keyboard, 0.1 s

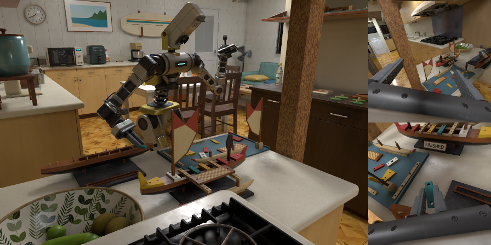R -195 425 1076, 73 62 -28, -36 0 -93, 17. L 282 65 1700, 0 7 -100, -92 38 3, 110. Base. Camera 1276, 0 29 96, 100 0 0

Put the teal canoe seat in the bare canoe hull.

R> a17 r2 s3 e4 x17
